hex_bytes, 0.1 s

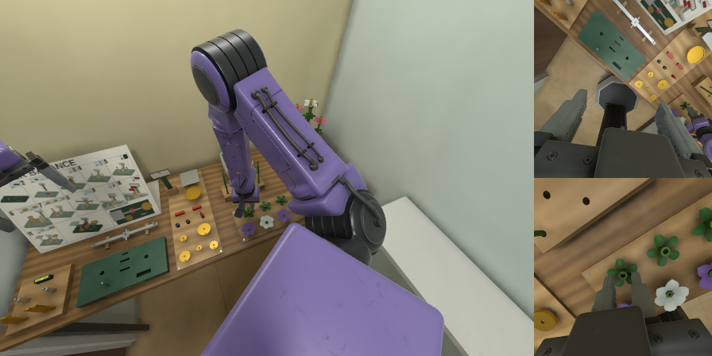R -74 670 381, 0 100 9, 100 0 3, 24. L -443 325 190, 0 100 0, 58 0 82, 94. Base. Head -55 52. Camera 730, 0 79 61, 100 0 0

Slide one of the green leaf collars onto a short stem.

800800800800800800BF9800800800800800800000800800800800800
